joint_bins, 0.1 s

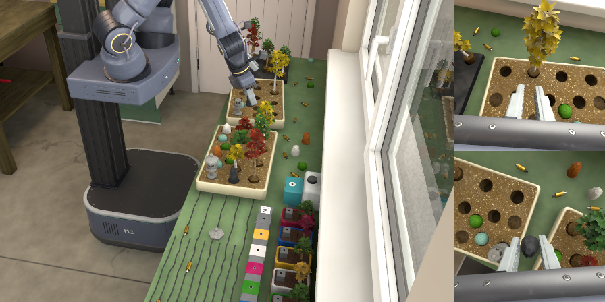R joints -42 57 -48 111 -104 -26 92, 493 -113 140, 29 17 -94, 51 -86 0, 28. L joints -47 56 -32 127 33 -29 1, 470 114 153, 66 11 -75, 14 -99 -2, 16. Torso joints 494. Base. Camera 676 -1444 917, -16 78 -60, 98 20 1

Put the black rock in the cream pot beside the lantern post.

127 137 133 121 132 131 133 60 128 128 128 128 128 128 128 36 128 128 128 128
